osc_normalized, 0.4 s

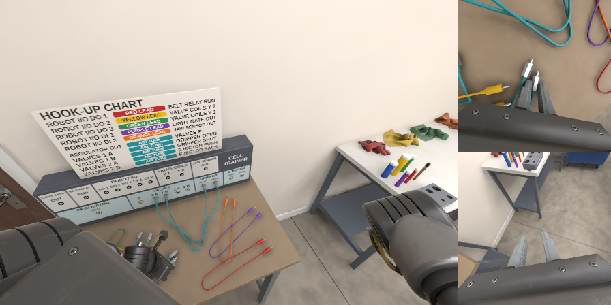R 452 -396 1076, 68 -11 -73, -16 -99 0, 30. L 240 362 866, 34 -3 -94, -10 -100 0, 14. Base. Head 29 40. Camera 124 42 1626, 67 38 -64, 49 -87 0

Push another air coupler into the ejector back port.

[0.000, 0.000, 0.000, 0.000, 0.000, 0.000, 0.46, 0.071, -0.087, 0.035, -0.006, -0.018, 0.000, 1.00, 0.000, 0.000, 0.000, 0.000, 0.000]
